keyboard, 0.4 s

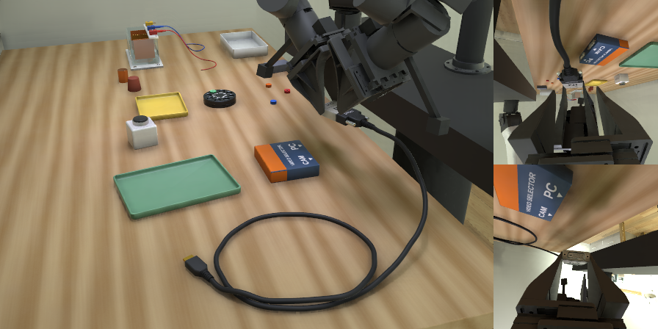R 131 367 874, 47 69 -55, 76 0 65, 39. L 169 340 815, -46 65 60, -78 3 -62, 64. Camera 1230, -1 48 88, 100 2 0

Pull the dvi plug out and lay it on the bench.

R> x10 L> a9 f24 w16 i1 q1 j2
